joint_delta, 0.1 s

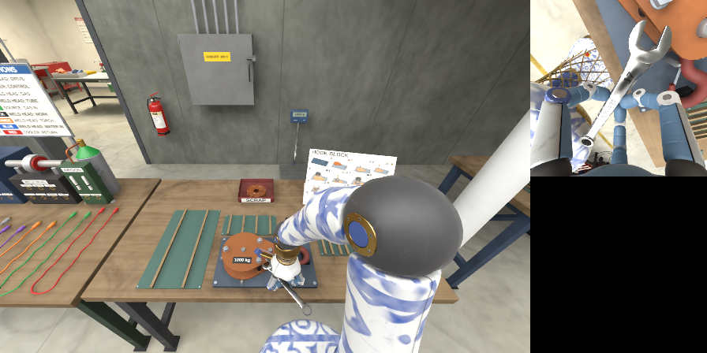R joints -7 10 11 140 -6 30 76, 336 86 77, 0 -2 -100, 60 -80 1, 12, tips 0 -21 133, 6 7 129, -9 8 130. Torso joints 578. Base. Camera 28 151 745, 80 0 -60, -1 -100 0

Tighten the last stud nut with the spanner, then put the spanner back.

R508470501487512542484488t500507496i500495499m501497498 B500500500
